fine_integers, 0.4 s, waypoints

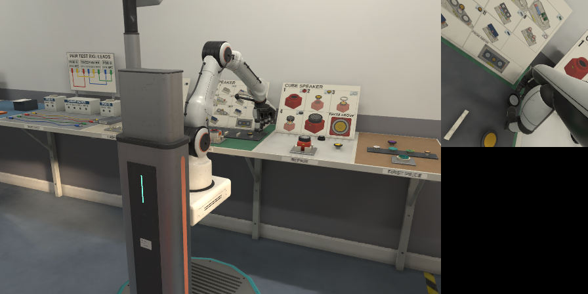R 753 -1 22, 3 -1 -100, 100 9 3, 28, tips 23 32 155, 23 101 157, 9 62 105, -14 57 94, -30 55 85. Base. Camera -1022 -699 493, 85 45 -29, 47 -88 0
75325,-97,2159,21065,22979,223,2794,2342,3211,15453,2332,10062,15660,925,6209,10513,-1395,5710,9380,-2999,5547,8485,0,0,0

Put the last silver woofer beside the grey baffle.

75298,-127,2146,21061,22970,238,1263,2442,4511,15453,2432,8962,15660,926,6204,10465,-1402,5708,9375,-2964,5550,8503,4,11,0
